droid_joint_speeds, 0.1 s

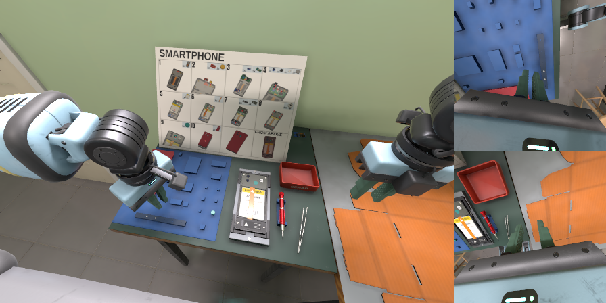R joints 149 55 -111 123 -78 82 66, 436 -242 118, 1 0 -100, -1 -100 0, 30. L joints 124 53 -96 133 86 -85 146, 389 202 44, 0 -1 -100, -91 41 -1, 9. Torso joints 309. Base. Head 9 49. Camera 222 12 444, 65 10 -75, 15 -99 0

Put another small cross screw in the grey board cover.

[0.00, 0.00, 0.00, 0.00, 0.00, 0.00, -0.01, 0.73, -0.05, 0.37, -0.04, 0.30, -0.17, -0.05, 0.02, 0.91, 0.000, 0.000, 0.000, 0.00, 0.00, 0.00]
